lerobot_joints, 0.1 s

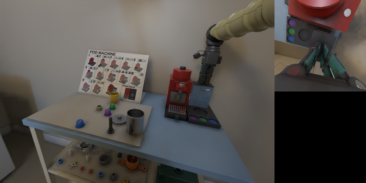R joints 110 30 48 43 -56 -83 96, 993 -460 168, 0 -1 -100, 100 -4 0, 12. Torso joints 548. Camera 279 -238 341, 91 18 -38, 22 -97 7
{"j1.pos": 110.4, "j2.pos": 30.1, "j3.pos": 47.9, "j4.pos": 42.7, "j5.pos": -55.6, "j6.pos": -83.3, "j7.pos": 96.1, "grip.pos": 10, "t1.pos": 548.2}

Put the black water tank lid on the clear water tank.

{"j1.pos": 110.3, "j2.pos": 30.1, "j3.pos": 47.9, "j4.pos": 42.6, "j5.pos": -55.5, "j6.pos": -83.3, "j7.pos": 96.0, "grip.pos": 20, "t1.pos": 548.1}
